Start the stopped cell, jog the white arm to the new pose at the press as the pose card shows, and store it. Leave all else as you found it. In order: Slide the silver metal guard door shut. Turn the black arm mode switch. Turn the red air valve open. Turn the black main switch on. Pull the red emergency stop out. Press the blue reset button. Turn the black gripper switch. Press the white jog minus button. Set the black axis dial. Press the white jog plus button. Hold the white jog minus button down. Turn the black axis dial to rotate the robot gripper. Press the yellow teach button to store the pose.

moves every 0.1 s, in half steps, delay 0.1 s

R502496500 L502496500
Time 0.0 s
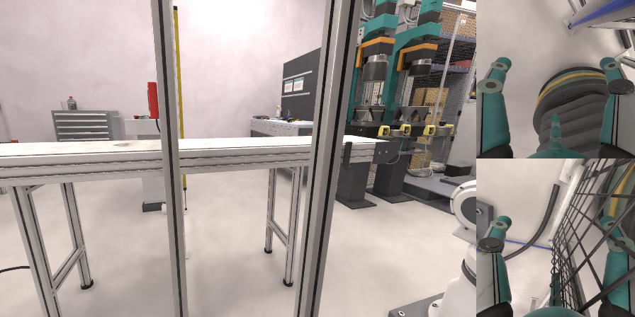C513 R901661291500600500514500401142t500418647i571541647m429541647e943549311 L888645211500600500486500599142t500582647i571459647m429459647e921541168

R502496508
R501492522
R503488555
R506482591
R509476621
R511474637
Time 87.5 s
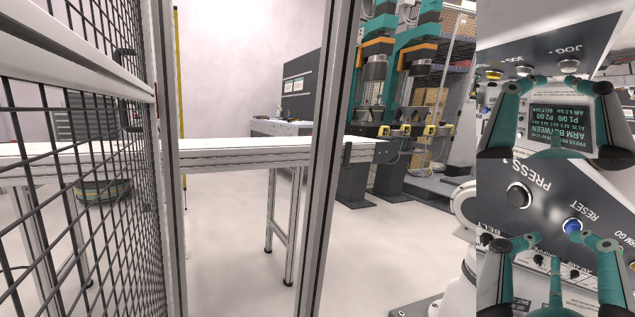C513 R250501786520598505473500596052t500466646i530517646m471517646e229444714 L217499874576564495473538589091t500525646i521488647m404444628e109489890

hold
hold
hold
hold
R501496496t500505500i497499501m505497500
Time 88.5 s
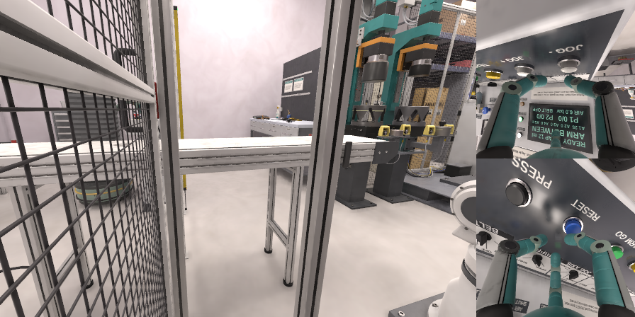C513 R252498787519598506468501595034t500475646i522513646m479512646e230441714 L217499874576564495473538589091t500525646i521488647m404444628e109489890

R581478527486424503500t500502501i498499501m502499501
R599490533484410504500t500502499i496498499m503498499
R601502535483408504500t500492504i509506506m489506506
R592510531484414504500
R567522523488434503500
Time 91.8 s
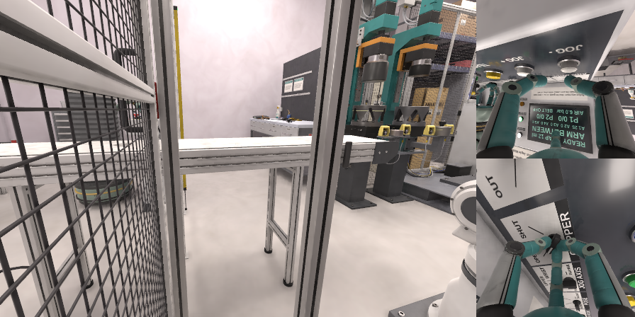C513 R275506794512599503418508557007t500484646i507506643m494507643e231445732 L217499874576564495473538589091t500525646i521488647m404444628e109489890

R500494500515616502500i495496497m504493497
R502494500516628504500
R502494500516632504500t500508496i495498497m501493498
R501494498516634504500t500507497i496498498m500494498e500500510
R501494498516634504500i498498499m499494499
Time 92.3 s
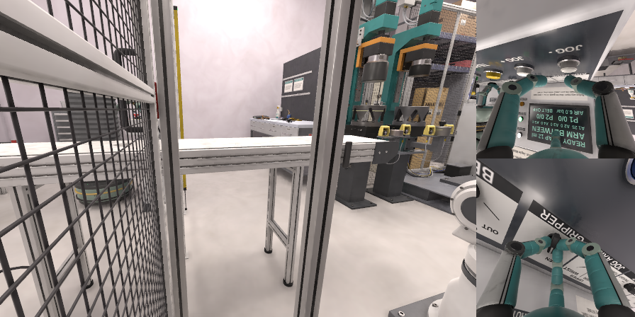C513 R276506795512599503480499598007t500484646i507506643m494507643e231444733 L217499874576564495473538589091t500525646i521488647m404444628e109489890

R501494498516630504500t500506498
R501494498514612505500t500505498i499498499
R500494498511586503500m499495499
R497496497507554502500t500504498i500498499
R497496497t500503499i502498500m499497500
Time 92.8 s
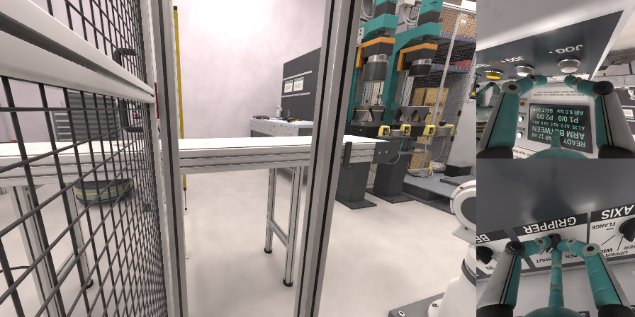C513 R276506795511599503548492587009t500484646i507507644m492507644e231444733 L217499874576564495473538589091t500525646i521488647m404444628e109489890

R497496497502512500500m498496500
hold
Ri501499500
hold
R498496499t500502499i501500500m498497499 L500500498
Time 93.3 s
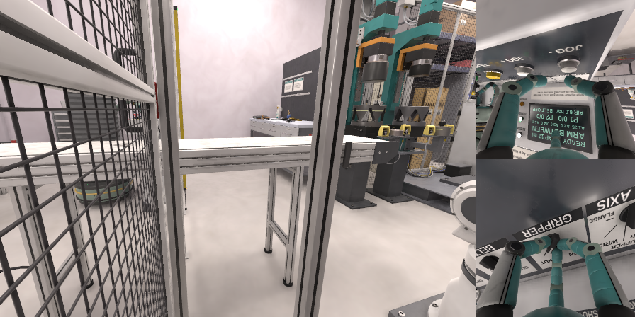C513 R276506795512599503558491581010t500483646i509507644m492508645e231444733 L217499874576564495473538589091t500525646i521488647m404444628e109489890

R498488499t500501500m499499500 L502512500
R498480499t500499500m499500500 L502526501500502500500
R498462499t500498500i502501500m498501500 L502526501
R498450499t500497500i503502500m497501500
R495446505500494500500t500496500i504502500m496502500 Lt500500501
R493452514499486502500t500497500i505503501m494502501 Lt500501502
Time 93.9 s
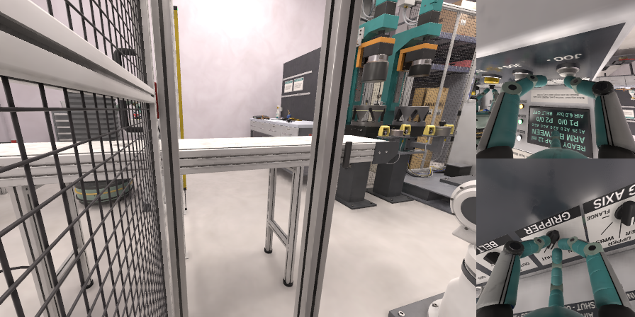C513 R276501795512599503558490581015t500480647i511508644m490509644e232441732 L218502875576564495474538589090t500523646i521488647m404444628e108489889

R490466527497476503500i506502502m493502502 Lt500503502
R487478538497466503500i505502502 Lt500504502
R485490547497460505500i504501502m496501501 Lt500506502
R484494551497456505500 Lt500508502
R482496554497454505500i502500501 Lt500509502
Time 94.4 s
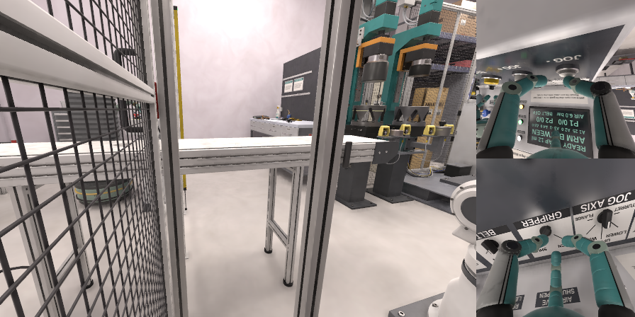C513 R274496801509600504543493590026t500478647i518511646m482511646e233438739 L217502875576564495474538589090t500523647i521488647m404444628e108489889

R482498554495452503500m499500500 Lt500510502
R482498554495452503500 Lt500510502
R482498554495452505500
R481498556497452505500 Lt500509502
R480498554497452505500
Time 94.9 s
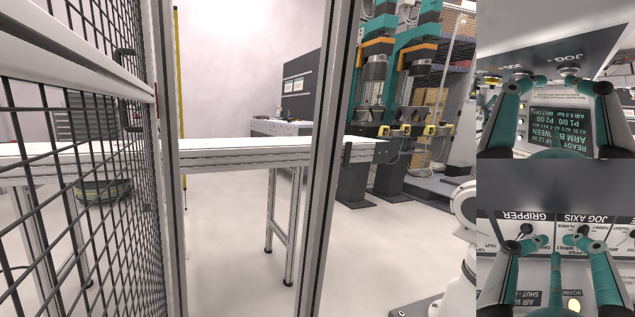C513 R271496811505600503514497599027t500478647i519511647m481511646e232438750 L218502874576564495474538589091t500525646i521488647m404444628e108489889

R480498554497452503500 Lt500507502
R482498554495454503500 Lt500505502
R483502549495458503500 Lt500504502
R484510545497462503500 Lt500503502
R487522532499472502500 Lt500503502
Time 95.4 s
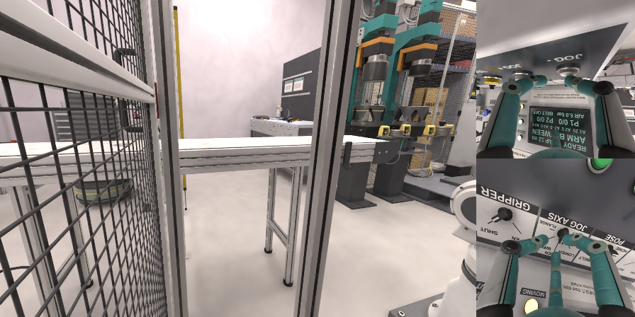C513 R269496821502600501486499599027t500478647i519511647m481511646e229437761 L218502874576564495474538589091t500525646i521488647m404444628e108489889

R490532519499480502500 Lt500503502
R494540508 Lt500504502
R498540500 Lt500505502
R498536499 Lt500507502
R498528499 Lt500508502
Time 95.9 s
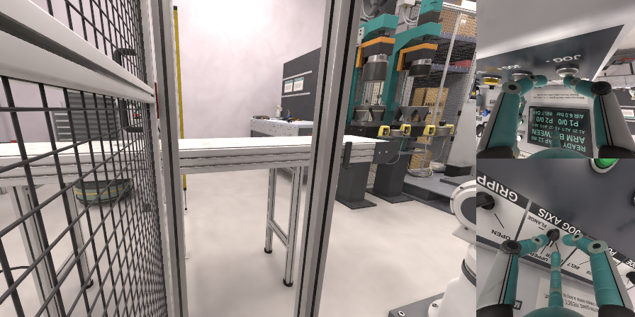C513 R267503825500600500473500596027t500478647i519511647m481511646e226440768 L218502875576564495474538589090t500523647i521488647m404444628e108489889

R498516499 Lt500508501
R498506499 Lt500509501
hold
hold
Lt500507503
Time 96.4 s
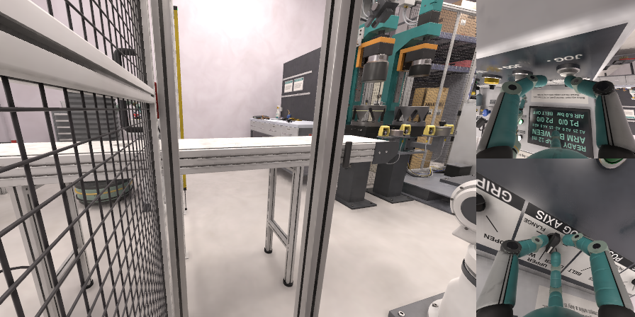C513 R267506825500600500473500596027t500478647i519511647m481511646e225441769 L218502874576564495474538589091t500525646i521488647m404444628e108489889

Lt500505503
Lt500504504
Lt500503503
hold
hold
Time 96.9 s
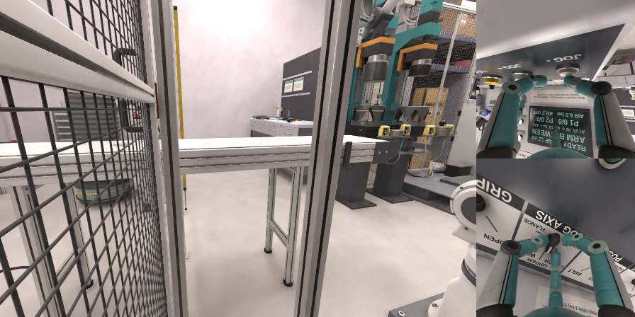C513 R267506825500600500473500596027t500478647i519511647m481511646e225441769 L217502875576564495474538589090t500523647i521488647m404444628e108489889

Lt500505501
L501500496t500506500
L499484496t500507499
L499468496t500508499
Lt500507499
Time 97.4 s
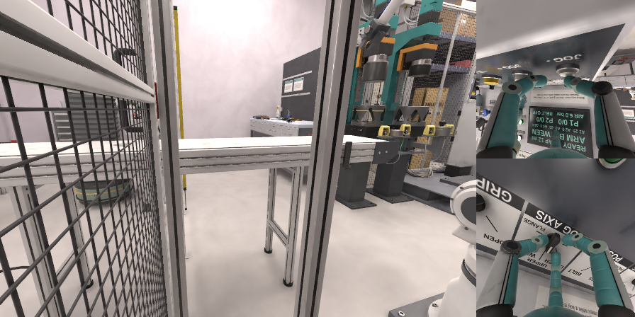C513 R267506825500600500473500596027t500478647i519511647m481511646e225441769 L218502875576564495474538589091t500525646i521488647m404444628e108489890

L498482499t500503500
Lt500497501
Lt500495501
Lt500495501
hold
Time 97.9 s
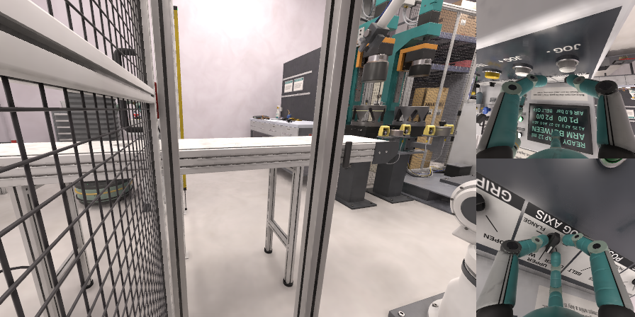C513 R267506825500600500473500596027t500478647i519511647m481511646e225441769 L218499875576564495474538589092t500527646i521488647m404444628e109488891

hold
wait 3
L499498496
R495496495 L499496494
hold
hold
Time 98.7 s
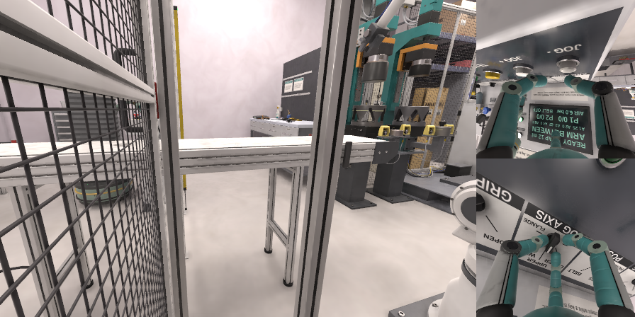C513 R267506825500600500473500596027t500478647i519511647m481511646e225441768 L218499874576565495474538589091t500525647i521488647m404444628e109488891

hold
hold
Rt500505500i495498500m503498500 L503492487500494500500e516516480
R497496497500502500500 L508488473500488500500e532530461
R499496496500514500500t500505500m503498500 L517482444500476500500e560554419
R499496494502532500500t500501499i499499499m500499500 L527482419500464500500e585568376
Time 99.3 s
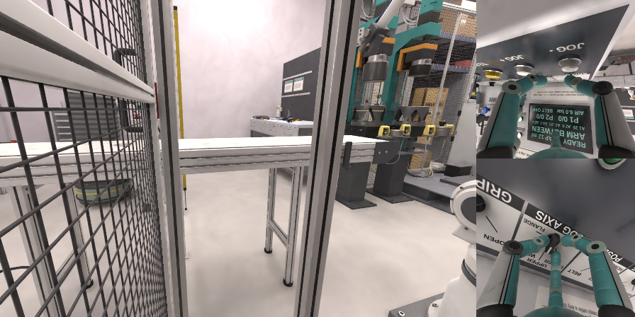C513 R267506825500600500473500596022t500481647i516510647m483510646e225441768 L218499873576565496472538588091t500525647i521488647m404444628e110490889

R501496496502560500500t500505498i495496497m505497498 L535488401500454500500e597574334
R501498496502584500500t500509495i489493493m510494494 L536498396500450500500e591564317
R501498496500602500500t500514493i484491490m516491490 L529506410502458500500e569544339
R499496496500608500500t500515492i485492490m516488489 L521508433502468500500
R497494497500594500500t500515492i488492492m513487491 L511506460
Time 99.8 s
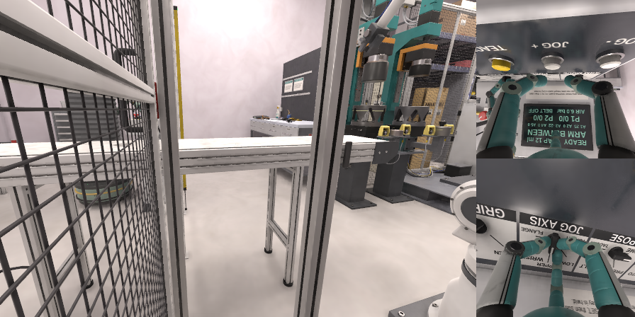C513 R268506825500600500517500599009t500484645i507505642m492510643e225441768 L225498856574565518449538577091t500525647i521488647m404445628e127503857

R498494499500574500500t500516492i489490492m507489495
R498494499500546500500 L500500492500496500500
Ri490490493m505490496
Rt500514493i492490494m505491496
R497494497500504500500t500513494i495490495m504493497
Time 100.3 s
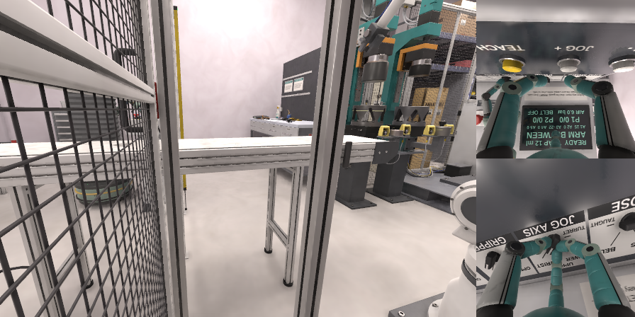C513 R268506825500600500554500584006t500485645i505506642m493507643e225440769 L226499853573565522444538574091t500525647i521488647m404445628e128504852

Rt500512494i496490495m503493497
Rt500511495i498490496m502494498
Rt500510495i499491497m500495499
Ri500491498m499495500
Rt500509496i501492498m498496500 L498504499
Rm497497500 L498520499
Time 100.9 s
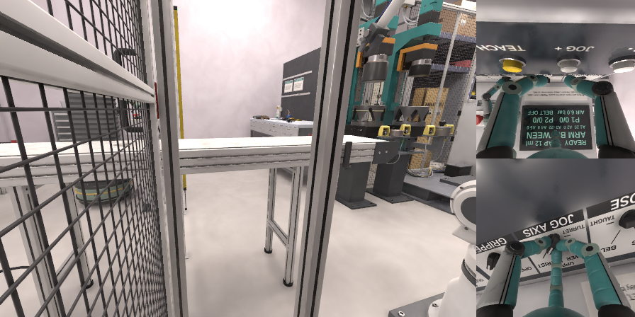C513 R268506825500600500555501584008t500484646i506506643m492507643e225440769 L226499853573565522444538574091t500525647i521488647m404445628e128504853

Ri502492498m496497501 L498526499
Rt500508496i502493499
Rm496497501
Rt500509496
L499502496t500502501
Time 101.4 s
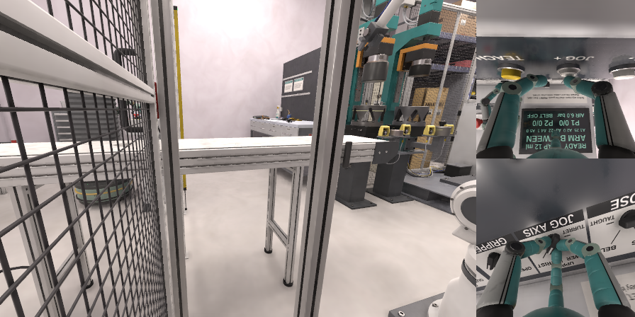C513 R268506825500600500555500584009t500484646i507506643m491507644e225440769 L225502853573564522444538574090t500524646i521488647m404445628e126504854

Lt500503501
Rt500508496m496497501
Ri502493499 Lt500504501
Lt500505501
hold
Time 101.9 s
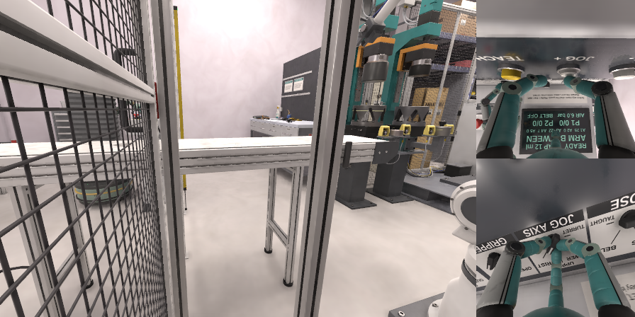C513 R268506825500600500555500584009t500484646i507506643m490507644e225440769 L225502853573564523444538574091t500524646i521488647m404445628e126504854

L500498498
L498492499t500505502
L498484499t500504502
L498476499
L498478499t500502502
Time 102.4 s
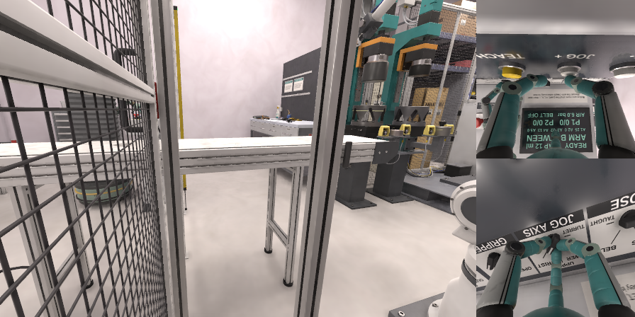C513 R268506825500600500555500584009t500484646i507506643m490507644e225440769 L226501853573565522444538574092t500526647i521488647m404445628e127504853

Lt500500501
Lt500498500
Lt500498499
Rt500509496 L500494498
Lt500499499
hold
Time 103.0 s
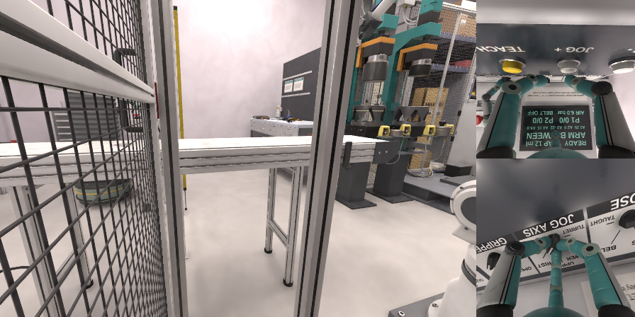C513 R268506825500600500555500584009t500484646i507506643m490507644e225440769 L226499853573565522444538574091t500525647i521488647m404445628e128504852

R497496497502506500500
R497496497502520500500
R497496497500542500500
R497496497500566500500
R499496494500586500500
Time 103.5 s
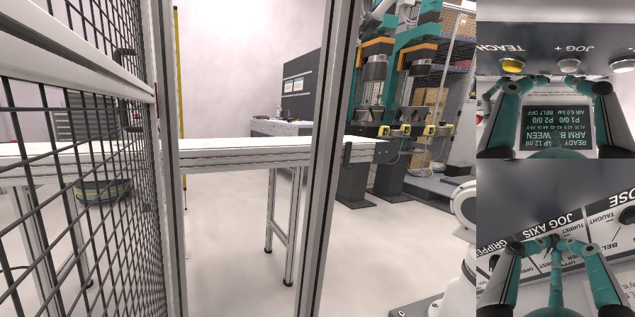C513 R268506825500600500564500577009t500484646i507505643m490508644e225440769 L226499853573565522444538574091t500525647i521488647m404445628e128504852

R499496494500598500500
R497496495500594500500
R497496495500578500500
R495496497500556500500
R495496497
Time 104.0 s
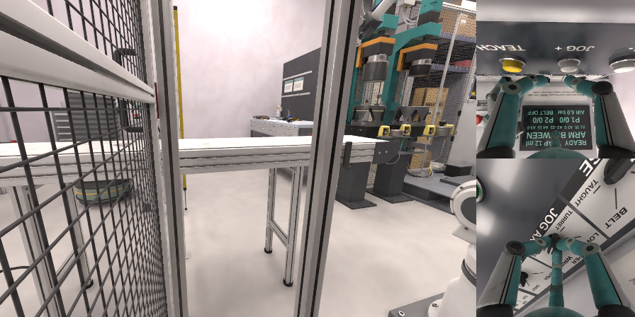C513 R269506824500600500595500530009t500484646i508505643m491508644e226440768 L226499853573565522444538574091t500525647i521488647m404445628e128504852

hold
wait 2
Rt500508496i503494499
hold
L498506499
Rt500510495i502493499 L498518499
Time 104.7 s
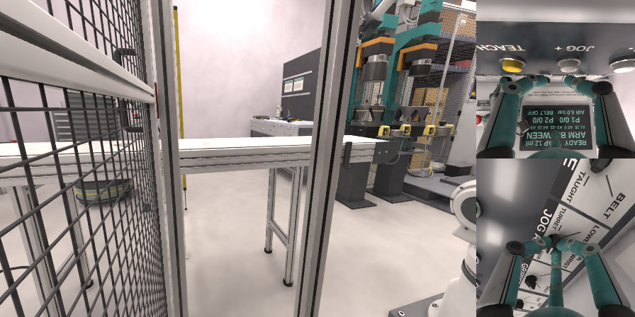C513 R269506824500600500598500521010t500484646i507506643m490508644e226440768 L226499853573565522444538574091t500525647i521488647m404445628e128504853

Rt500511495i501492499m499496500 L498526499
Rt500511494i501492498
hold
Rt500509495 L497504497t500501500
Lt500502500
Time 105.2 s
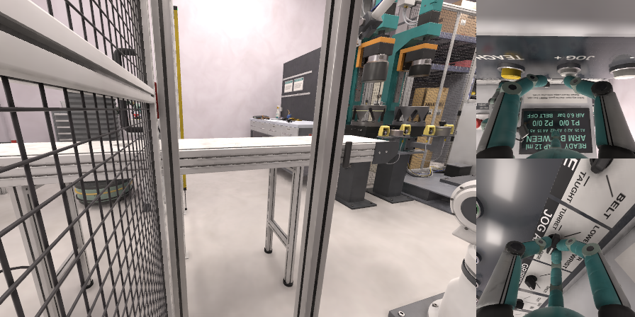C513 R269506824500600500598500521009t500485646i507506643m490508645e226440768 L226502853573564523444538574090t500524646i521488647m404445628e126504854

hold
Rt500512494i500491498m500495499 Lt500504501
Rt500513494i500490498
Lt500505502
Rt500511495 Lt500505503
